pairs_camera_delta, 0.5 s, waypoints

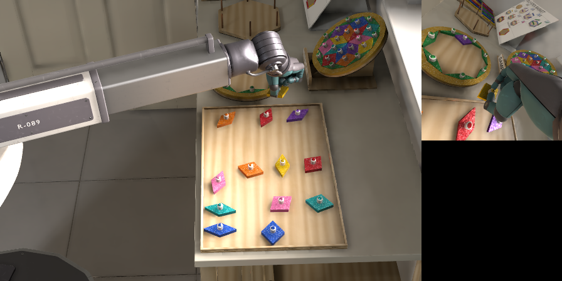R 170 -123 1743, 5 73 68, 43 -63 65, 0, tips 17 36 104, 19 59 104, 7 34 77, -8 29 70, -17 31 62. Camera 1154, -4 -73 -68

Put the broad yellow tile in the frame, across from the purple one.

position x=-36 y=-39 z=+55 rotation rx=-0.3 ry=-7.6 rz=-7.1 grip=+1 thumb thumb_x=+0 thumb_y=+1 thumb_z=-2 index index_x=+1 index_y=-3 index_z=-1 middle middle_x=+0 middle_y=+0 middle_z=+0 ring ring_x=+0 ring_y=+0 ring_z=-2 little little_x=+1 little_y=+0 little_z=+1
